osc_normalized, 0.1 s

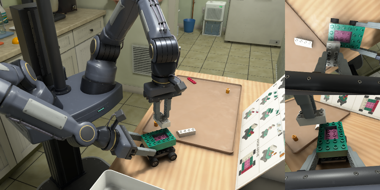R 512 -12 57, 34 80 -49, 92 -39 0, 63. L 504 70 128, 0 0 -100, -37 -93 0, 24. Base. Camera 936 -464 609, -60 62 -51, 72 69 -1

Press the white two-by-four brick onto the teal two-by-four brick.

[0.000, 0.000, 0.000, 0.000, 0.000, 0.000, 0.04, 0.015, -0.104, 0.002, -0.002, -0.001, -0.018, 1.00, 0.000, 0.000, 0.000]
